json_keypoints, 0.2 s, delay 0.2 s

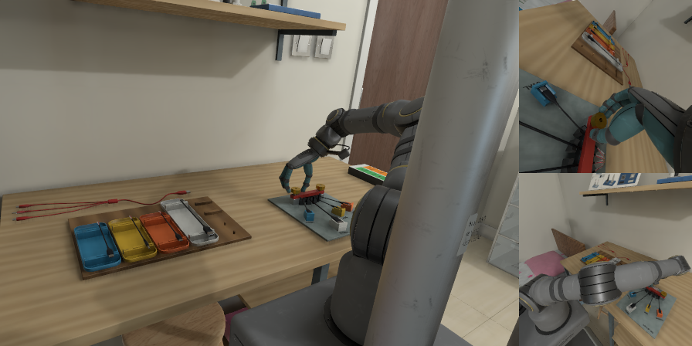R 498 -202 55, 1 -1 -100, 40 92 0, 30, tips 13 18 105, 20 61 105, 5 60 105. Base. Camera -179 406 409, 77 -54 -33, -55 -83 9
{"arm": {"points": [497.1, -200.7, 174.5, 488.2, -224.9, 54.7, 508.2, -178.7, 54.4], "thumb": [12.5, 17.6, 104.6], "index": [20.0, 60.9, 105.3], "middle": [5.0, 60.1, 105.2]}, "base": [0.0, 0.0, 0.000]}

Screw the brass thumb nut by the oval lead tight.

{"arm": {"points": [496.4, -201.8, 173.2, 502.9, -225.7, 53.2, 490.3, -177.6, 53.2], "thumb": [12.4, 17.7, 104.6]}}
